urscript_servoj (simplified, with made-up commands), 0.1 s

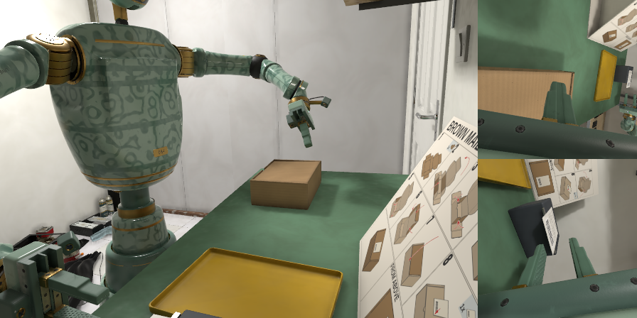R joints 65 65 -117 64 -80 -59 117, 558 -524 96, 98 18 -8, 8 3 100, 36. L joints 88 58 -103 99 109 -35 49, 545 210 158, 41 -56 -72, 0 -79 62, 0. Torso joints 388. Base. Camera 890 -713 349, -52 82 -23, 85 53 -6
right: servoj([1.1395, 1.1365, -2.0363, 1.1143, -1.3907, -1.0249, 2.0490])
right: rq_move(173)
left: servoj([1.5350, 1.0085, -1.7918, 1.7245, 1.8952, -0.6072, 0.8496])
left: rq_move(255)
set_torso([0.388])
set_base([0.000, 0.000, 0.0000])

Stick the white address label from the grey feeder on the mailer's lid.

right: servoj([1.1095, 1.0087, -2.0202, 0.9436, -1.3886, -1.0071, 2.1064])
right: rq_move(182)
left: servoj([1.5350, 1.0095, -1.7916, 1.7259, 1.8954, -0.6067, 0.8491])
